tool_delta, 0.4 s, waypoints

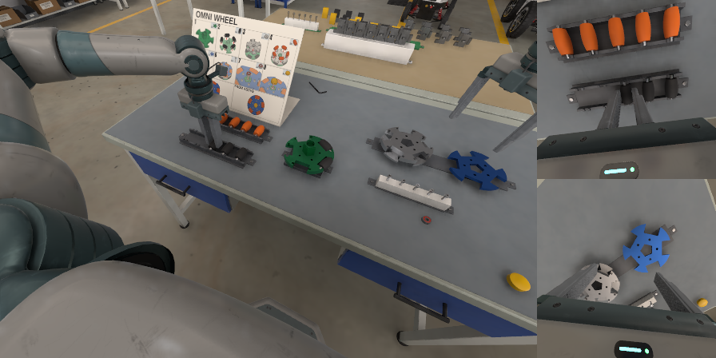R 550 387 456, 0 100 0, 33 0 -94, 128. L -174 491 522, 0 100 0, 89 0 -45, 25. Base. Camera 524, 0 80 60, 100 0 0

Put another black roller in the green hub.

R500500500 L500501491500500502475 B500500500
